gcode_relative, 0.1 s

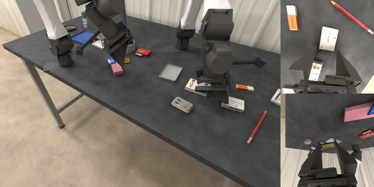R 271 -75 105, 11 54 -83, -99 2 -11, 42. L 480 262 38, 21 25 -94, 76 -65 0, 64. Camera 804 -150 442, -70 20 -68, 27 96 0

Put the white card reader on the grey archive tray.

T1 G91 G1 X0.0 Y0.0 Z0.0 A0.0 B0.0 C0.0 S31.9
T2 G91 G1 X0.1 Y-0.1 Z-4.9
